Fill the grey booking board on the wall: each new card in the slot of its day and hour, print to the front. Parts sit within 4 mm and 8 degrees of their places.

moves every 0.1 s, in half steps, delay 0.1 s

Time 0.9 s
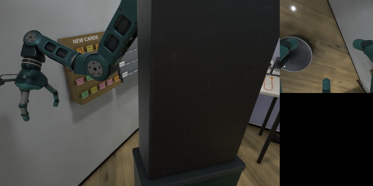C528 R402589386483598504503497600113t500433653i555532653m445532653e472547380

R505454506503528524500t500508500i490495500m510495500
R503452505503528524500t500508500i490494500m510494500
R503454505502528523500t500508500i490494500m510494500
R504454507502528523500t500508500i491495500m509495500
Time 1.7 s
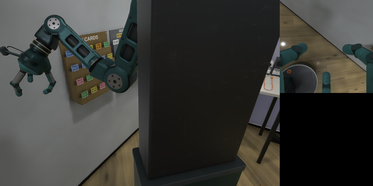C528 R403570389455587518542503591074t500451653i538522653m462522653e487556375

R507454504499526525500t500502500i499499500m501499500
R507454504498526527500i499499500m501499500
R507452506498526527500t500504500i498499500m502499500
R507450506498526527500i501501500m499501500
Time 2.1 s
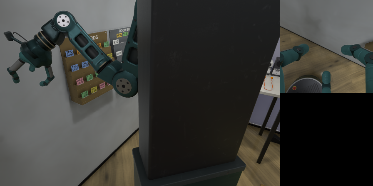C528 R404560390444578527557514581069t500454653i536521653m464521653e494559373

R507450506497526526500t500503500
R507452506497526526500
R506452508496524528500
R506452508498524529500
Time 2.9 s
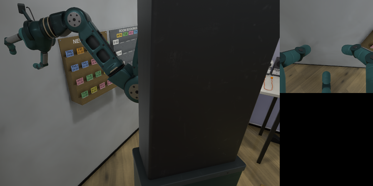C528 R406541393431558543570540558068t500457653i537521653m463521653e503561368

R500498500
hold
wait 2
B500500499
B500500493
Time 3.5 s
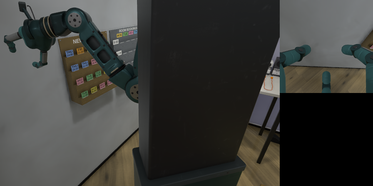C528 R406540393430557544570541558068t500457653i537521653m463521653e504561367

B500500481
R499500502 B500500467
R501500502 B500500454
B500500444
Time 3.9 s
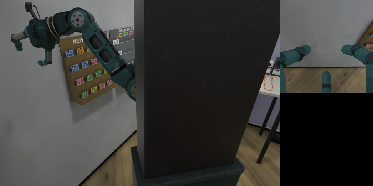C528 R409540400433557548574541554068t500457653i537521653m463521653e505561368

B500500435
R501500502 B500500428
B500500422
B500500420
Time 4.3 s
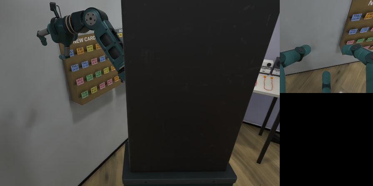C528 R422540421444557560583541539068t500457653i537521653m463521653e509561371

B500500419
B500500420
B500500423
B500500429
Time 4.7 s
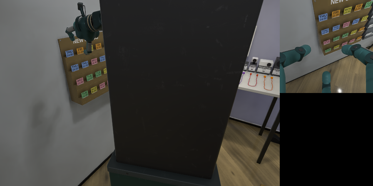C528 R442540442459557571589541519068t500457653i537521653m463521653e516561373

B500500437
B500500446
B500500457
R498500499 B500500470
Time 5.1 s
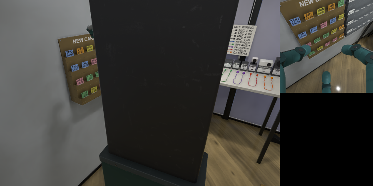C528 R461540454472557577591541503068t500457653i537521653m463521653e521561374

B500500483
R497500497 B501500494
B506500500
B513500501
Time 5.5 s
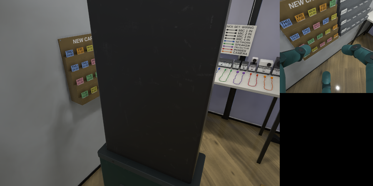C528 R465540457475557578591541499068t500457653i537521653m463521653e523561374

B521500501
B529500500
B536500500
B542500500
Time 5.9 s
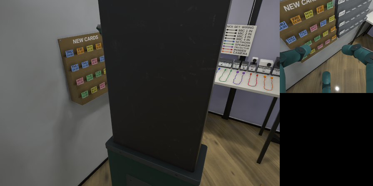C528 R469540464475557578591541499068t500457653i537521653m463521653e526561381

B548500500
B554500500
B560500500
B564500500
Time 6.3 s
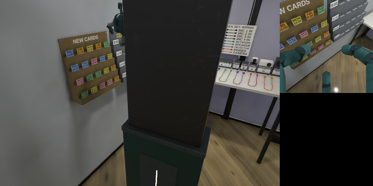C528 R478540483475557578591541499068t500457653i537521653m463521653e535561398

B568500500
B571500500
B574500499
B576500499
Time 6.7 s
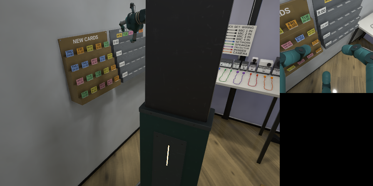C528 R492540508475557578591541499068t500457653i537521653m463521653e548561422

B577500499
B577500500
R501500502 B575500500
B574500500
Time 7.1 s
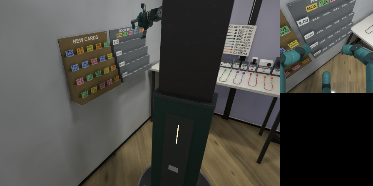C528 R507540536475557578591541499068t500457653i537521653m463521653e563561450

B572500500
B569500500
B565500500
B561500500
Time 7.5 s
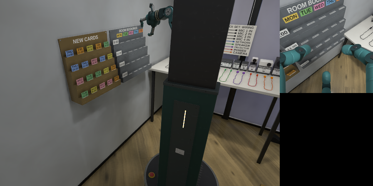C528 R520540563475557578591541499068t500457653i537521653m463521653e576561476

B556500500
B550500499
B544500499
B538500500
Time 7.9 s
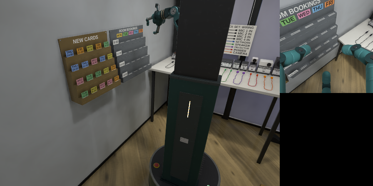C528 R531540583475557578591541499068t500457653i537521653m463521653e587561497

B531500500
B523500500
B515500500
B508500500
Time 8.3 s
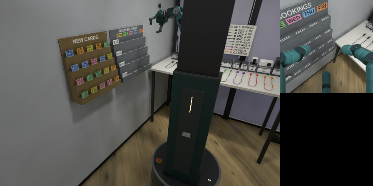C528 R537540594475557578591541499068t500457653i537521653m463521653e593561509

B503500504
B500500513
B500500527
R498500499 B500500540
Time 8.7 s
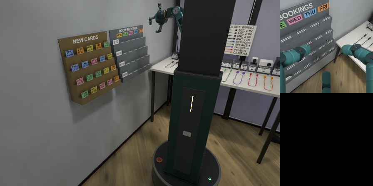C528 R534540593474557578591541501068t500457653i537521653m463521653e594561511

B500500552
B500500562
R498500499 B500500570
B500500576
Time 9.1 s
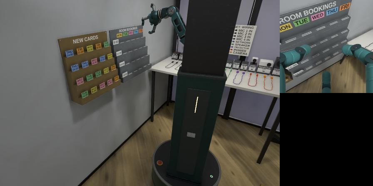C528 R518540582462557573590541515068t500457653i537521653m463521653e590561511

R499500498 B500500580
B500500581
B500500579
B500500575
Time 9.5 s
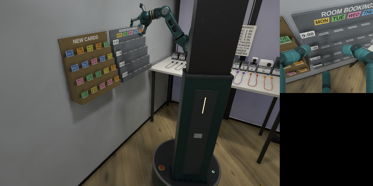C528 R497540562447557562584541535068t500457653i537521653m463521653e584561509

B500500569
B500500561
B500500551
B500500539
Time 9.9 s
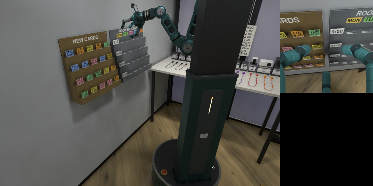C528 R483540543436557551576541550068t500457653i537521653m463521653e578561507

B500500526
R501500502 B500500512
R503500505
hold
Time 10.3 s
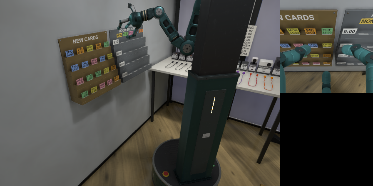C528 R480540535432557547573541555068t500457653i537521653m463521653e576561505

hold
hold
hold
hold
R500506500
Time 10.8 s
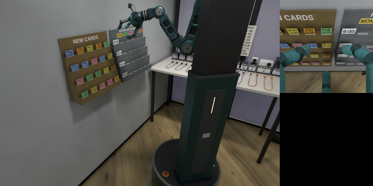C528 R480540536433557547573541555068t500457653i537521653m463521653e576561505

R500512500e500512500
R500520500e498522501
R500526500e496532501
R500534500e498536501
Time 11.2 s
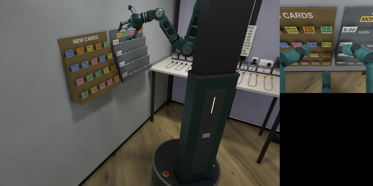C528 R480543536433557547573541555068t500457653i537521653m463521653e577564505

R500542500e500542500
R500546500e502544499
R500552500e507544498
R500554500e509544498
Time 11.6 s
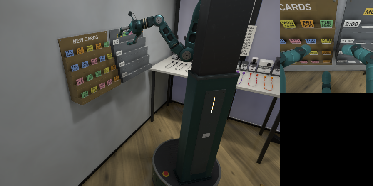C528 R480552536433557547573541555068t500457653i537521653m463521653e577572505

R500548500e504544499
R500540500e500544500
R500540500e498542501
R500542500e500544500
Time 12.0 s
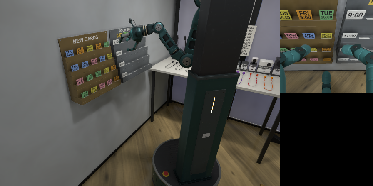C528 R480562536433557547573541555068t500457653i537521653m463521653e578581505

R500544500e500544500
R500546500e500544500
R500544500e500544500
R500540500e498544501
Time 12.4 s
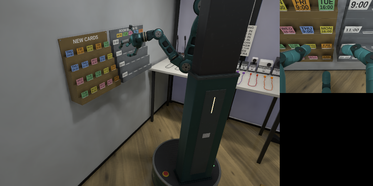C528 R480571536433557547573541555068t500457653i537521653m463521653e578590505

R500542500e500544500
R500542500e500544500
R502542501e500544500
R502544501e500544500
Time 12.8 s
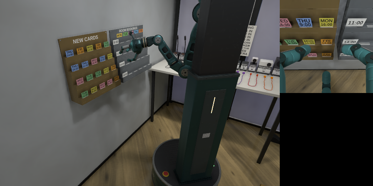C528 R480580536433557547573541555068t500457653i537521653m463521653e578599505

R500544500e500544500
R500544500e498544499
R500544500e500544500
R500544500e500544500
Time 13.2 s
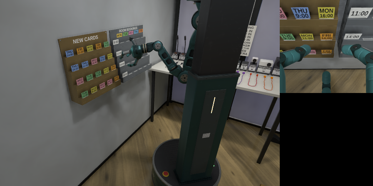C528 R480589536433557547573541555068t500457653i537521653m463521653e578608505

R500546500e500544500
R500544500e498544501
R500544500e500544500
R500540500e498542501
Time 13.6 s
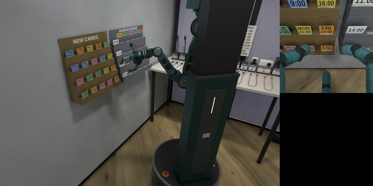C528 R480598536433557547573541555068t500457653i537521653m463521653e578617505

R500542500e500544500
R500544500e500544500
R500544500e500544500
R500546500e500544500
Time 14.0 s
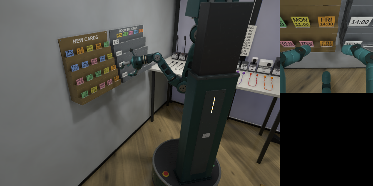C528 R480607536433557547573541555068t500457653i537521653m463521653e578626505

R500542500e498544499
R500542500e498544499
R500542500e500544500
R500544500e500544500
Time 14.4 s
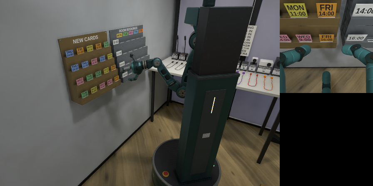C528 R480616536433557547573541555068t500457653i537521653m463521653e578635505

R500544500e500544500
R500544500e500544500
R500540500e498542501
R500534500e493542502
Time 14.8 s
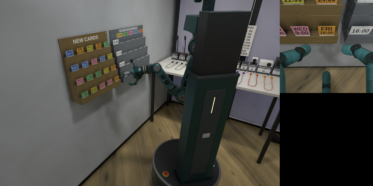C528 R480625536433557547573541555068t500457653i537521653m463521653e578644505

R500524500e491534504
R500516500e493522502
R500510500e500510500
Re502504501
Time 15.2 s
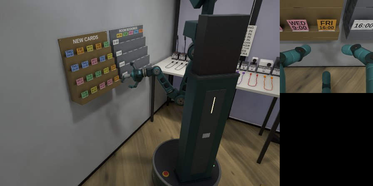C528 R480630536432557547573541555068t500457653i537521653m463521653e576651506

hold
hold
hold
R483506516
R462512531500498500500
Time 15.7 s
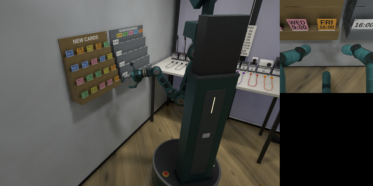C528 R480630536432557547573541555068t500457653i537521653m463521653e576652506

R442518543
R434520549500498500500
R442516543
R458510531
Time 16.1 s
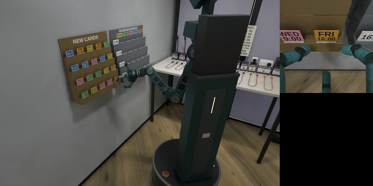C528 R468634545432557546572541556068t500457653i537521653m463521653e569650509

R472504519
R482502511
R491502508
R497500503
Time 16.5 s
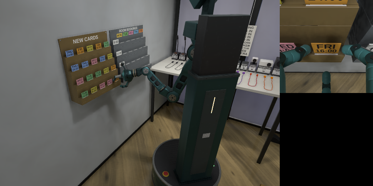C528 R462635549432557546572541556068t500457653i537521653m463521653e564648512

hold
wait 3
Rt500505500i495497500m505497500
R498500499
Rt500505500
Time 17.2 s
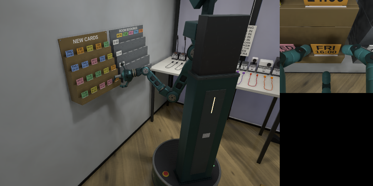C528 R462635549432557546572541556067t500458653i536521653m464521653e564648512

hold
Rt500503499i497498499m503498499
Rt500503499i496498499m503498499
R500498500
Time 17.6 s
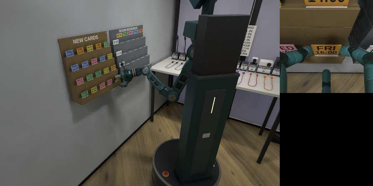C528 R462635549432557546572541556058t500462653i532519653m468518652e563648512

R500490500
R500478500
R500464500
R502456499
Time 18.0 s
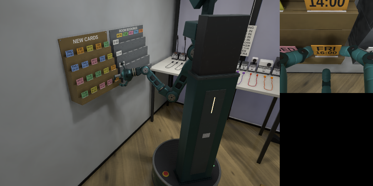C528 R462633549432557546572541556055t500463652i532518652m471517652e562647513

R505448497
R512454501
R523466507
R539482524
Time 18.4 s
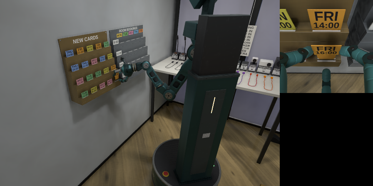C528 R463623548432557546572541556055t500463652i532518652m471517652e557645515

R556492543
R566498565
R567502576
R565500584
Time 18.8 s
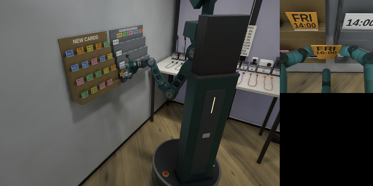C528 R473621557432557546572541556055t500463652i532518652m471517652e561646519

R562500587
R560500588
R558500588
R558500588
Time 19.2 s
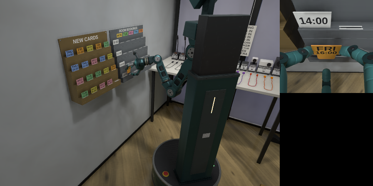C528 R486621574432557546572541556055t500463652i532518652m471517652e567646527

R560502586
R560500588
R560500588
R560500588
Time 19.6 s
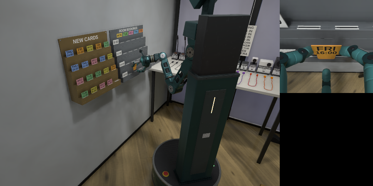C528 R498621592432557546572541556055t500463652i532518652m471517652e571643536

R560502586
R558500586
R560500586
R560500588
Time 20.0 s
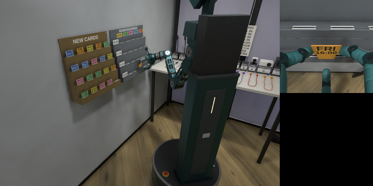C528 R510621610432557545572541556055t500463652i532518652m471517652e577639546

R558500588
R557500590
R554500593
R547500591
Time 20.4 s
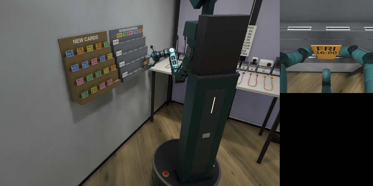C528 R522621629432557545572541556055t500463652i532518652m471517652e582631558

R536502583
R522506567
R511510549
R504512530
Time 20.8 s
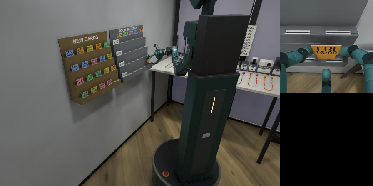C528 R529622646432557545572541556055t500463652i532518652m471517652e586621568

R501508517
R500504508
R499504502
hold
